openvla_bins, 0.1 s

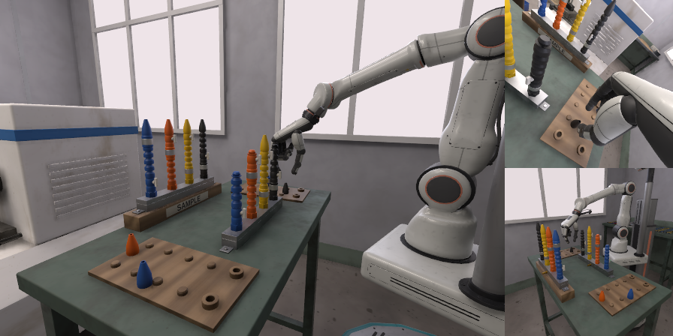R 125 4 910, 1 98 18, -95 -5 31, 20, tips 21 37 176, 22 96 178, 8 62 106, -14 58 94, -31 56 84. Base. Camera 1108, 1 -98 -20

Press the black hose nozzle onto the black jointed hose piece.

128 129 129 128 128 128 37 128 128 128 128 128 128 128 128 128 128 128 128 128 128 128 128 128 128
